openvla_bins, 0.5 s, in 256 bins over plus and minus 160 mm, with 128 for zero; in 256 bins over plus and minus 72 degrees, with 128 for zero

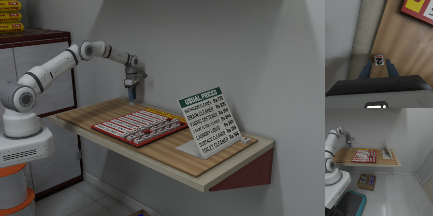R -178 -60 2072, 2 95 31, -34 30 -89, 42. Base. Camera 1501, -1 -95 -31

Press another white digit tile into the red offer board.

127 135 130 128 128 128 97 128 128 128
